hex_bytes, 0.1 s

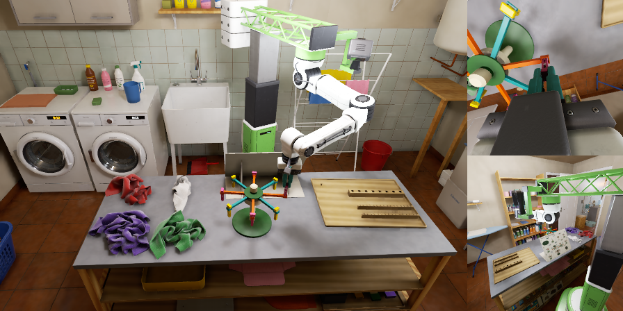R 233 819 999, 0 100 0, 100 0 -9, 11. Base. Camera 1074, 0 56 83, 100 0 0

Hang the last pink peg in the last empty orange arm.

7FE7FE818800800800FFF800800800
